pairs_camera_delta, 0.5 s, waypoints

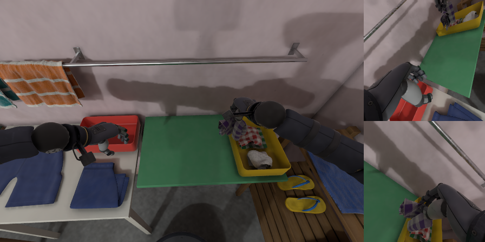R 207 -14 652, -1 48 88, -5 -88 48, 0, tips 16 44 123, 22 57 125, 4 55 124, -12 51 122, -28 53 109. L -228 91 595, 5 59 81, -60 67 -45, 43, tips 15 -18 124, 21 -76 125, 4 -76 125, -13 -76 122, -28 -79 109. Base. Head 0 50. Camera 1528, 0 -64 -77

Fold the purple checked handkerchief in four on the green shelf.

R: position x=-69 y=+36 z=-24 rotation rx=-4.5 ry=+0.1 rz=-0.3 thumb thumb_x=+1 thumb_y=+11 thumb_z=-5 index index_x=-1 index_y=-10 index_z=-4 middle middle_x=+0 middle_y=-2 middle_z=-1 ring ring_x=+0 ring_y=+1 ring_z=+0 little little_x=+0 little_y=+1 little_z=+0 | L: position x=+0 y=+0 z=+0 grip=+1 thumb thumb_x=+0 thumb_y=+0 thumb_z=+0 index index_x=+0 index_y=+0 index_z=+0 middle middle_x=+0 middle_y=+0 middle_z=+0 ring ring_x=+0 ring_y=+0 ring_z=+0 little little_x=+0 little_y=+0 little_z=+0 | base forward=+0 left=+0 turn_left=+0.0 | head pan=+0.1 tilt=+0.0
